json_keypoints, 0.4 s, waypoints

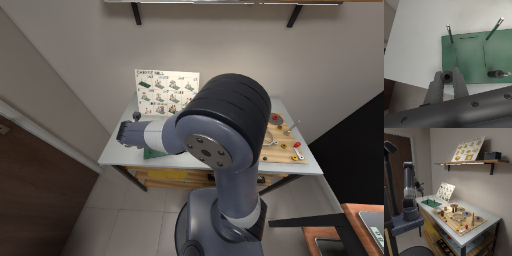R 350 404 156, 45 21 -87, 43 -90 0, 18. Base. Camera 16 157 679, 62 2 -78, 3 -100 0
{"arm": {"points": [295.1, 379.2, 260.3, 341.6, 421.5, 156.3, 357.8, 387.2, 156.5]}, "base": [0.0, 0.0, 0.000]}

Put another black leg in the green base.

{"arm": {"points": [295.4, 379.4, 215.1, 345.7, 413.6, 111.2, 354.2, 395.5, 111.3]}, "base": [0.0, 0.1, 0.000]}
